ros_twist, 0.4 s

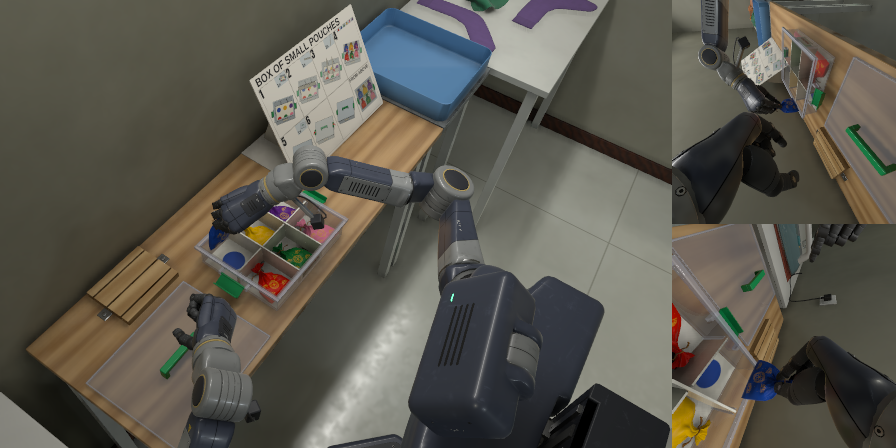R 612 -163 147, 64 -1 -77, 8 100 5, 0, tips 13 39 125, 17 55 127, 6 44 69, -10 41 62, -21 40 56. L 496 61 193, 82 7 -57, -9 100 0, 24, tips 15 -20 124, 15 -74 126, 6 -43 74, -10 -40 66, -21 -39 60. Base. Camera 99 337 1086, 28 -54 -79, -83 -55 9

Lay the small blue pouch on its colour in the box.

right_twist: {linear: {x: -0.023, y: -0.006, z: -0.009}, angular: {x: 0.00, y: 0.26, z: -0.02}}
right_gripper: {position: 0.000}
right_thumb: {thumb_x: 0.000, thumb_y: 0.000, thumb_z: 0.000}
right_index: {index_x: 0.000, index_y: 0.000, index_z: 0.000}
right_middle: {middle_x: 0.000, middle_y: 0.000, middle_z: 0.000}
right_ring: {ring_x: 0.000, ring_y: 0.000, ring_z: 0.000}
right_little: {little_x: 0.000, little_y: 0.000, little_z: 0.000}
left_twist: {linear: {x: 0.000, y: 0.000, z: 0.000}, angular: {x: 0.00, y: 0.00, z: 0.00}}
left_gripper: {position: 0.024}
left_thumb: {thumb_x: 0.000, thumb_y: 0.000, thumb_z: 0.000}
left_index: {index_x: 0.000, index_y: 0.000, index_z: 0.000}
left_middle: {middle_x: 0.000, middle_y: 0.000, middle_z: 0.000}
left_ring: {ring_x: 0.000, ring_y: 0.000, ring_z: 0.000}
left_little: {little_x: 0.000, little_y: 0.000, little_z: 0.000}
cmd_vel: {linear: {x: 0.000, y: 0.000}, angular: {z: 0.000}}
